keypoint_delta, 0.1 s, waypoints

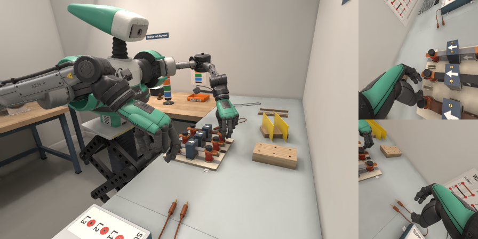R -63 227 381, -1 100 1, 99 1 -15, 32, tips 15 23 124, 24 71 125, 7 71 126, -10 40 66, -22 39 59. L 160 347 721, -1 100 4, -19 -5 98, 23, tips 12 -33 122, 24 -71 125, 7 -71 125, -10 -40 66, -22 -39 59. Base. Camera 1216, -2 36 93, 100 6 0

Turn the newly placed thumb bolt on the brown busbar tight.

R499499501497501502506501499t500499500i500500500m500500500r500500500l501500500 L494500521500502498504498478t508511502i500500500m500499500r500500500l501499500 B500500500
